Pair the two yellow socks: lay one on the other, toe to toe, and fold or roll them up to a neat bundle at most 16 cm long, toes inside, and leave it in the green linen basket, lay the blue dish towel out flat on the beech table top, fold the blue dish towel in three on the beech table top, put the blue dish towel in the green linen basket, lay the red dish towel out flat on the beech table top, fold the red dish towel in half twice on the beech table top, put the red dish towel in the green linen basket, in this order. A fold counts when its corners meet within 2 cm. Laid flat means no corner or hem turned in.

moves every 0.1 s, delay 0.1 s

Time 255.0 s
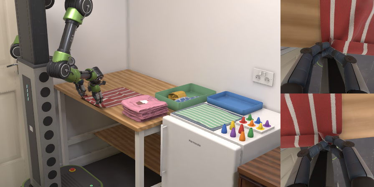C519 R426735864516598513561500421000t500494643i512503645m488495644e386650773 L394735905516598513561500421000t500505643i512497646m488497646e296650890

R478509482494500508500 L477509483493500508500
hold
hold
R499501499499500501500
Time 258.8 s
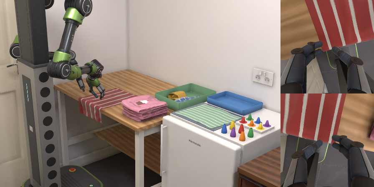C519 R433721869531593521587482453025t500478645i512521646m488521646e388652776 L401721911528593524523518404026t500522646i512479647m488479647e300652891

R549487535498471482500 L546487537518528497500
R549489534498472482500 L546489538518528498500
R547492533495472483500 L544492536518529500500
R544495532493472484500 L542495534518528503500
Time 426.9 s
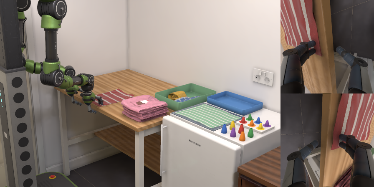C519 R425745871539577550549437560052t500469646i512538647m488539647e374664781 L397745906558578525429563469052t500531646i512462647m488462647e298664875

R496499498503500497500t500506500i500495500 L497499496502500497500t500495500i500505500
R496498498503500497500t500506500i500495500 L497499496501500496500t500495500i500505500
R496498498503500497500t500506500i500494500 L497499497501500496500t500495500i500505500
R495498498503500498500t500506500i500494500 L496498497502500496500t500495500i500505500
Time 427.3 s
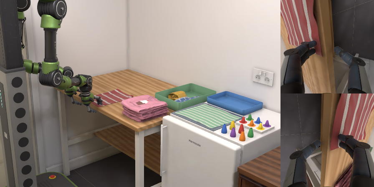C519 R424744870542574552547433558044t500476646i512534647m488540647e373664778 L396745905561575526431566470045t500525646i512465647m488461647e295663875

R496498498503500498500t500506500i500494499 L496498496502500496500t500495500i500505500
R496499498503500498500t500506500i500494499 L497498496502500496500t500495500i500506500
R496499498503500497500t500506500i500494500 L497498496t500495500i500506500
R496498498503500497500t500506500i500495500 L497498497502500497500t500495500i500506500
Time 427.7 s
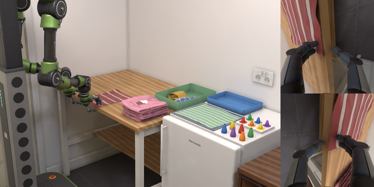C519 R423744870544572555545430556034t500483646i512529647m488540647e372663775 L395744904564572528434569471037t500520646i512470647m488461647e292662875

R496498497503500497500t500506500i500495500 L496498497502500496500t500495500i500506500
R496498497503500497500t500506500i500494500 L496498497502501496500t500495500i500506499
R495498497503500498500t500506500i500494500 L496498496501501496500t500495500i500507499
R495498498503500498500t500506500i500494500 L497498496501500496500t500495500i500506499
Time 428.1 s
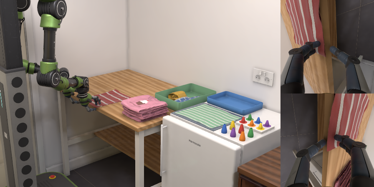C519 R421743869546568557543427553023t500491646i512524647m488540647e371662773 L394743903567568529437573473027t500513646i512477647m488461647e289662874

R495498497503500498500t500506499i500493499 L497498496501500496500t500495500i500506500
R496498498504500497500t500506499i500493499 L496498496502500496500t500495500i500505500
R496498498t500505500i500493499 Lt500495500i500505500
R497499498i500494500 Lt500495500i500506500
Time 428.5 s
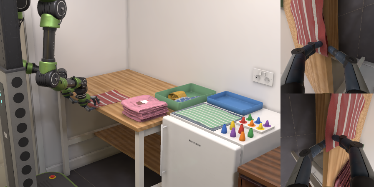C519 R420743868548565559541424551015t500497645i512519647m488540647e370662770 L393743902569566530440575474020t500508646i512481647m488461647e286661874

Ri500494500 L499500499t500495500i500506500
R500501499i500494500 Lt500495500i500506500
R500502500i500492499 Li500507499
Rt500507496i500493497m500495499 L500502500t500499500i500504499m500501500
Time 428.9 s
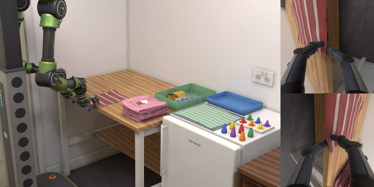C519 R420742868548564560541423550013t500498646i512517648m488540647e370662769 L393742902570565530440576474013t500502646i512483648m488461647e286661874

R500501500t500518489i500483493m500485498 Lt500488493i500513495m500511498
Rt500528481i500474488m500475495 Lt500477485i500523490m500522496
Rt500527479i500470486m500476494 Lt500471478i500530486m500528493
Rt500520484 Lt500476482i500530486
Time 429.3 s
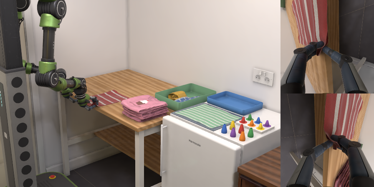C519 R420742868548564560540423550000t500509640i512517647m488523644e370662769 L393742902570565530441576474000t500493640i512483647m488476644e286661874

Rt500516487i500471487m500489497 Li500531486
Rt500516488 Lt500482487
Rt500517487i500470486m500489497
R500498499m500488497 L499499500
R500481500500500500500t500518486i500469486 L500482501500499500500i500532485m500513496
R501461500501501499500 L502461502501499499500
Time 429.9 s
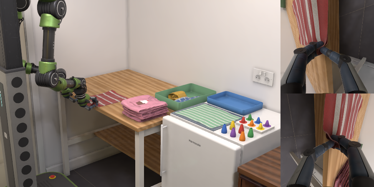C519 R420742868548564560540423550000t500509639i512517647m488522644e370662769 L393742901570565530440576474000t500490639i512484647m488479644e286661874

R501444501t500516488i500471487m500490497 L503443503501498498500
R501436501501502498500t500511492i500476490m500495499 L502436503501498498500t500482486
R500433501502502498500t500509494i500478491m500497499 L502433502502498497500
R499433500503502497500t500512492i500476490m500494499 L501433501502499496500
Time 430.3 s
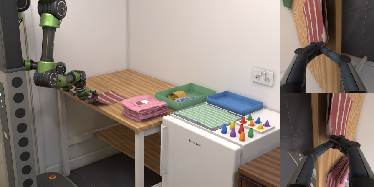C519 R420725869549563560540422549000t500509640i512516647m488522644e369660765 L394725902571563532442577474000t500491639i512485647m488480644e281659874

R497433498505501496500t500515489i500473488m500491497 L499433499503499494500
R496434497507500494500t500517487i500471486m500488496 L496434497504499492500
R494434495508500493500t500518486i500470486m500487496 L494434496505499491500
R493434494508500492500 L493435495505500489500
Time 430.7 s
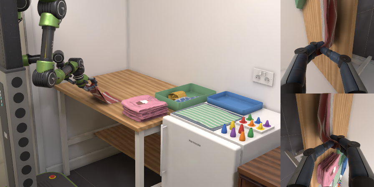C519 R420703868553558563537418544000t500509640i512516647m488522644e368658759 L394703902574558534448582476000t500491639i512485647m488480644e276657874

R491437493509500492500 L491437493506500488500
R490441492510500491500i500470485 L489441492506500486500
R487447490511500491500 L487447490508500483500
R484454488512500490500 L484454488508500481500i500531485
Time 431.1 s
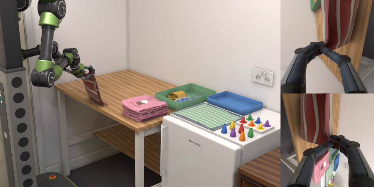C519 R417683866557546568529411536000t500509640i512515647m488521644e370655751 L391683900581545538459589481000t500491639i512485648m488480644e266653877

R484465488510500492500t500516488i500472487m500491497 L483466488507500484500
R485477489507500494500t500518486i500470486m500488496 L485477489505500488500
R489492491503500498500t500514490i500474488m500492498 L488492491502500495500
R492505494498500502500t500510494i500478491m500497499 L492505494499500502500
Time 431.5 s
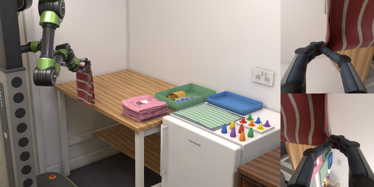C519 R412672862561534572522406527000t500509640i512515647m488521644e376651742 L386672896587529540474596488000t500491639i512485648m488480644e257646887

R496518497493500506500t500504498i500483494m500502501 L496518497495500510500
R499527499489500509500m500502500 L499527499493500517500
R503532501486500511500 L503532501491500521500
R507533505486500512500 L508532505490500521500
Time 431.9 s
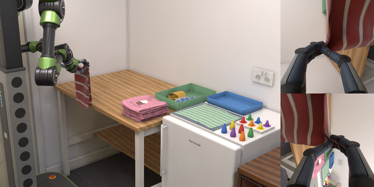C519 R411678861558543569528410534000t500508640i512515648m488524645e374653746 L385678895583540539464592483000t500491639i512485648m488480644e261649883

R519528515488500510500t500507496i500482492m500498499 L519528514491500517500
R531523524491500508500 L532522524494500512500
R541517532494500506500t500506497i500482493m500499500 L541517532496500509500
R546515535495500505500t500505497i500483493 L546515535497500507500
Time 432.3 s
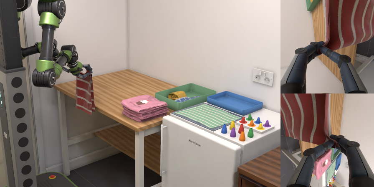C519 R417687866553558562537418544000t500508640i512515648m488523644e369659761 L391687900574557535448582476000t500491639i512485648m488480644e277658874

R547515536t500508495i500480492m500497500 L547515536498500505500
R547517535497500502500t500506496i500481492m500498499 L546517536498500504500
R546519534498500502500t500509494i500479491m500496499 L545519535
R545520533498500502500t500512492i500476489m500493498 L544520535499500502500
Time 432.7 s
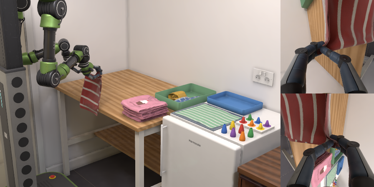C519 R432693878550562560540422548000t500508640i512515648m488523644e373664780 L406693911571562533443578474000t500491639i512485648m488480644e298663875

R544520533498500501500t500515490i500474488m500491498 L544520534499500502500
R543520532498501501500t500517487i500472486m500489496 L543520533499500502500
R541520531498501501500t500519485i500470485m500487496 L541519532499500502500
R539520529498500502500 L538519530499500503500
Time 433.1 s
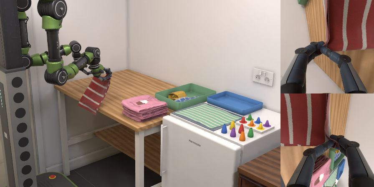C519 R446700889549564558541423549000t500508640i512515648m488521644e381665795 L421700923570564532442577473000t500491639i512485648m488480644e314665880

R535521526498500502500 L534521527499500503500
R529523521497500502500 L528524521499500503500
R512527509497500502500 L512527509499500504500
R495529496497500502500 L494529496499500504500
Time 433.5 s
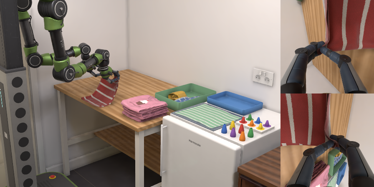C519 R458707897548567557543426552000t500508640i512515648m488521644e389663805 L432707931567567531439574472000t500491639i512485648m488480644e326664885

R479530483498500502500 L479529484
R470528476t500515490i500474488m500492498 L469528477
R465527473t500510494i500478491m500497500 L465527474
R464526473t500505497i500483493m500502500 L464526473
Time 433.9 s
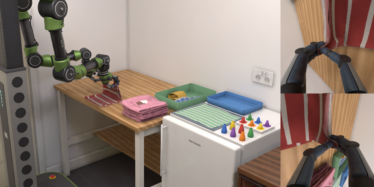C519 R452717892546569555545428553000t500508640i512515648m488521644e384664798 L426717927565569530437572471000t500491639i512485648m488480644e318665882

R464526472t500505497m500502500 L464526473
R466525474 L466524474
R476517480 L475518481499500500500
R486509489 L485510489
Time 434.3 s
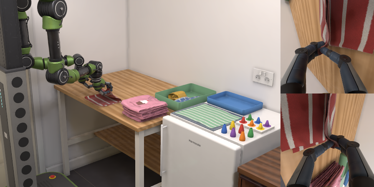C519 R441725884546569555545428553000t500508640i512515648m488524645e377665788 L415725918565569530437572471000t500491639i512485648m488480644e307665878

hold
hold
hold
R499500499499500500500
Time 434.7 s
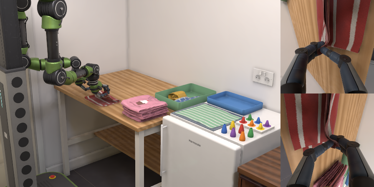C519 R438727882546569555545428553000t500508640i512515648m488524645e377665787 L412727917565570530437572471000t500491639i512485648m488480644e306664877

hold
R499499499
hold
hold
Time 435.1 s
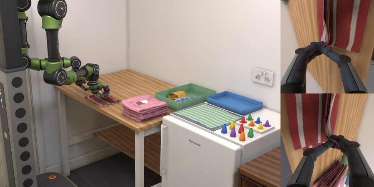C519 R438727882546570555545428554000t500508640i512515648m488524645e377665787 L412727916565570530437572471000t500491639i512485648m488480644e306664877

hold
R513487509499500501500 L513487509500500502500
R526476519498501502500 L526476519499500503500
R538468528497501503500 L538468528498500505500
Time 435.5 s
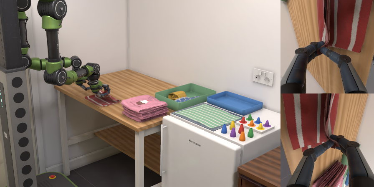C519 R441724885546571554545429554000t500508640i512515648m488524645e379665791 L415724919564571530436571471000t500491639i512485648m488480644e310665879

R543470532496501504500 L543470532498499506500
R546481534495500504500 L546480535498499506500m500513496
R547494535495500505500 L547493536498500506500
R546508535495500504500 L546507535497500506500
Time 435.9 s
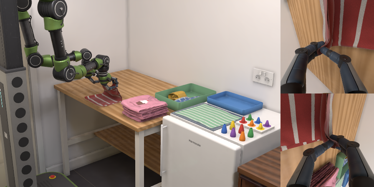C519 R458718897542576550549435558000t500508640i512515648m488524645e390663807 L432718931559576528431565468000t500491639i512485648m488480644e329663886

R544517533495500504500t500507496i500481492m500498499 L543517534497500506500
R537522528496500503500t500509494i500479491m500495499 L537522528
R530523522497500502500t500512492i500476489m500493498 L530524523499500503500
R524525518t500515490i500474488m500491498 L523525518499500502500
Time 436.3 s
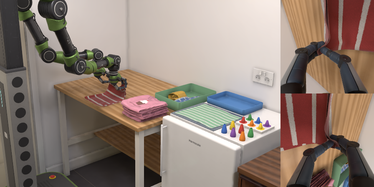C519 R469724906539579546551439560000t500508640i512515648m488522644e403656822 L443724940555579526428561467000t500491639i512485648m488480644e347657895

R520526515499500501500t500517487i500472486m500489497 L520526516499500502500
R519527514499500501500t500519485i500469484m500487496 L518527514499500502500
R518526513498500502500 L517526513
R513518509 L512518509
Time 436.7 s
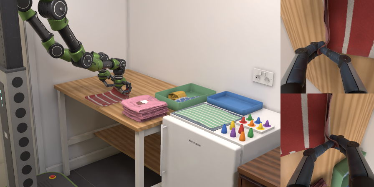C519 R476733911538580545552441561000t500508640i512515648m488521644e412649833 L450733945554581525427559466000t500491639i512485648m488480644e359650901

R506509504 L506509505500500501500
hold
Rt500515490i500474488m500492498
Rt500510494i500478491m500497500
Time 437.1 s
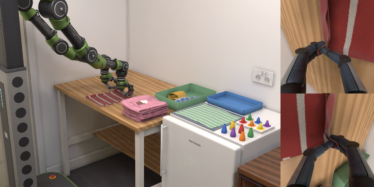C519 R478736912538581545553442562000t500508640i512515648m488521644e415645836 L452736946553581525426559466000t500491639i512485648m488480644e362647903

Rt500505497i500483493m500502500
Rt500505497m500502500
Rm500501500
L499499500
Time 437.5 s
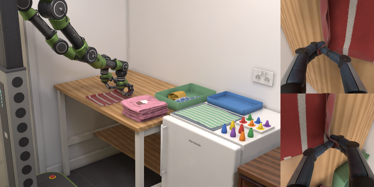C519 R478736912538581544553442562000t500508640i512515648m488523645e416645836 L452736946553581525426559466000t500491639i512485648m488480644e363647903

hold
hold
R500498499501500499500t500500499i500486494 L499498500t500489491i500526488m500511497
R501497500t500485504i500497497m500500501 L500497500t500509501i500510495m500504500
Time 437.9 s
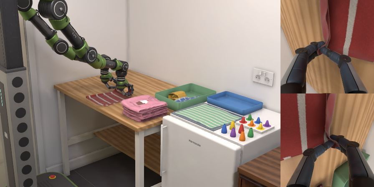C519 R477736912538581545553441562000t500508640i512515648m488523645e415645836 L451736946553581525426559466000t500491639i512485648m488480644e363647903

R502497501t500475505i500506498m500500502 L502496501t500528505i500495498m500498502
R503496503t500471505i500509499m500501502 L503496502t500533506i500490499m500495503
R503495504t500475502i500511500 L505496503t500534506i500486500m500494503
R504495504t500487500i500506500 L505496503t500516502i500491500m500496501
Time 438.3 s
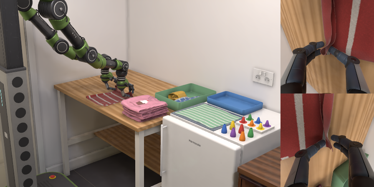C519 R479735913538581545552441561026t500480645i512521647m488524647e416644837 L453735947553581525426559466026t500521645i512479646m488477647e364646904

R505495505t500495500 L506495503t500505501i500497500
R506495505 L506495504t500498500
R506496506501500499500 L507496504500500499500
R507496505502500498500 L508496505501500497500
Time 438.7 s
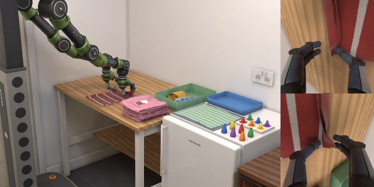C519 R481734915538580545552441561032t500475645i512524646m488524647e418641839 L455734948553581525426559466033t500526645i512476646m488476647e367643906

R508496507503500498500 L509496506502500496500
R509496507503500497500 L509496507502500496500
R510496507503500497500 L509496507502500496500
R510495507503500497500 L510495508502500496500
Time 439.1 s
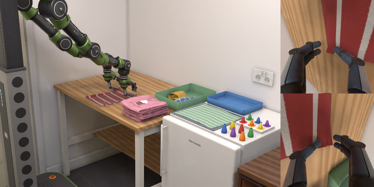C519 R484733918541578548550437559032t500475645i512524646m488524647e421638842 L459733951557578526429562467032t500525645i512476646m488476647e369641907

R508494506504500497500 L508495507502500495500
R507491505504500497500 L507492505502500495500
R502484500 L502483502
R496473495502500498500 L495472497
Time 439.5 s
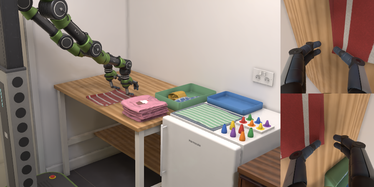C519 R487731920543575551548434557032t500475645i512524646m488524647e421638842 L462731953560575528432566469032t500525645i512476646m488476647e369641908

R490464490 L488464492
R480462481499503501500 L478462484499497501500
R471463472498506503500 L467464477498494503500
R463468465497509504500 L459468472498491504500
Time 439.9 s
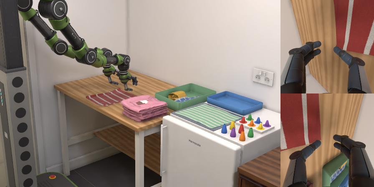C519 R482720915544575549550434556032t500475645i512524646m488524647e412649831 L456720949559575529432566467032t500525645i512476646m488476647e358650902

R459471461496509504500 L454471470497490505500
R458473459496509504500 L452473468497490505500
R458474459495509504500 L451474467497491505500
R458475458495510505500 L451475467497491506500
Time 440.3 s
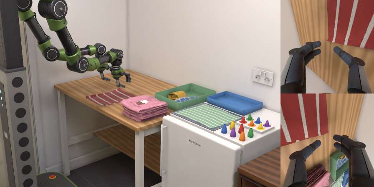C519 R469711902545579542559439553032t500475645i512524646m488524647e401658820 L441711940552579532433561457032t500525645i512476646m488476647e345658894

R459476460496510505500 L453476469497491506500
R469482470497507503500 L465482477497493504500
R482489482498504502500
L491496494
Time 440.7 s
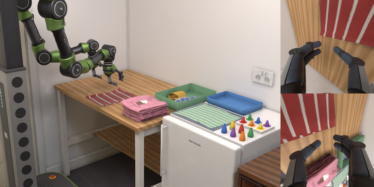C519 R458705891545582535565443550032t500475645i512524646m488524647e394661812 L428704931545582534434557450032t500525645i512476646m488476647e336661889

L497499498500499501500
hold
hold
L499499499
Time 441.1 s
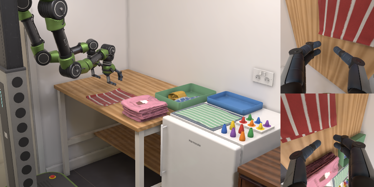C519 R459705891545583534566444550032t500475645i512524646m488524647e394661812 L428705931544583534434556450032t500525645i512476646m488476647e336661889

hold
hold
R499499500
R499499500
hold
